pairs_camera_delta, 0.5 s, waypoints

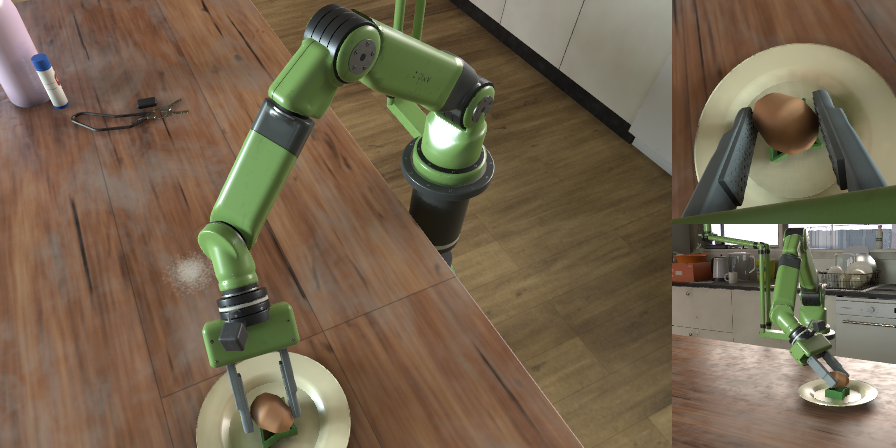R -79 247 661, 24 97 0, -95 24 -21, 49. Camera 1598, 0 -65 -76

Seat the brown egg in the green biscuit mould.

position x=+0 y=+5 z=+7 grip=-5
